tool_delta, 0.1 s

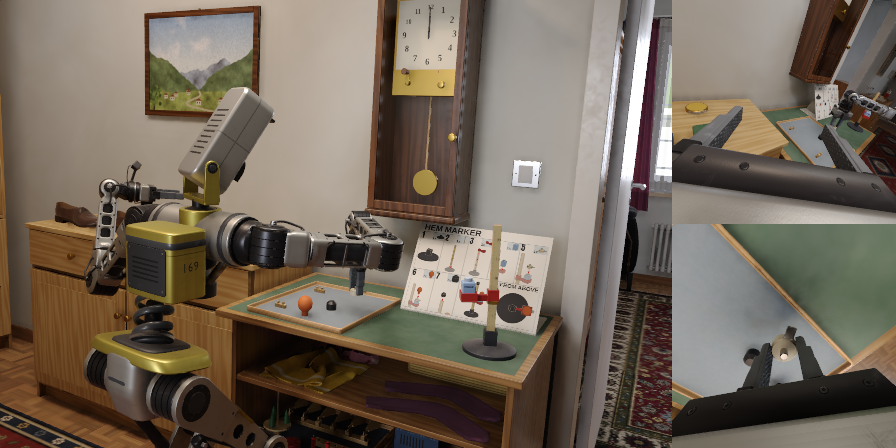R 82 483 1741, 0 100 -1, 43 -1 -90, 33. L -504 244 1931, 93 7 36, 36 -4 -93, 110. Base. Camera 570, 1 16 99, 100 -4 0

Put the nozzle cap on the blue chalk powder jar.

R507516490500500482467 L500500500 B500500500
